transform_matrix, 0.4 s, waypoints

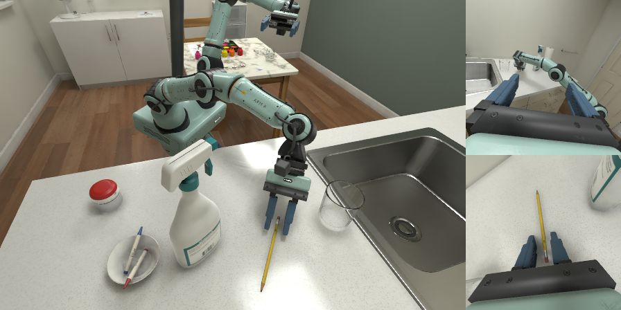R 529 -471 19, 11 -66 -74, -99 -17 0, 30. L 279 92 282, 14 -99 -7, -99 -14 8, 94. Camera 579 -776 487, -36 66 -66, 87 48 1
right matrix: 0.124 -0.986 0.114 0.529 -0.728 -0.168 -0.665 -0.471 0.674 0.000 -0.739 0.019; gripper: 0.030
left matrix: 0.092 -0.986 0.139 0.279 -0.057 -0.145 -0.988 0.092 0.994 0.083 -0.070 0.282; gripper: 0.094

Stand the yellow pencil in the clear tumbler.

right matrix: 0.118 -0.987 0.108 0.528 -0.729 -0.160 -0.666 -0.471 0.674 0.000 -0.738 0.020; gripper: 0.000
left matrix: 0.092 -0.986 0.139 0.279 -0.057 -0.144 -0.988 0.092 0.994 0.083 -0.069 0.282
